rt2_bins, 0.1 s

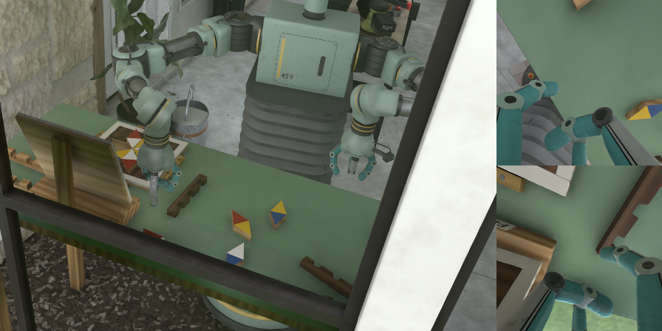R 546 -302 71, -1 0 -100, 30 95 0, 53, tips 0 28 102, 33 19 146, -32 19 147. L 369 178 108, 0 0 -100, 100 -2 0, 54, tips 0 -29 102, 33 -19 146, -33 -19 146. Base. Camera 1629 25 989, -81 -8 -58, -18 98 12

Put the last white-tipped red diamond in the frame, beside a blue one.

0 143 133 128 128 128 96 160 128 128 128 128 128 128 128 128 128 128 128 128 128 128 128 158 128 128 128 128 128 128 128 128 128 128 128 128
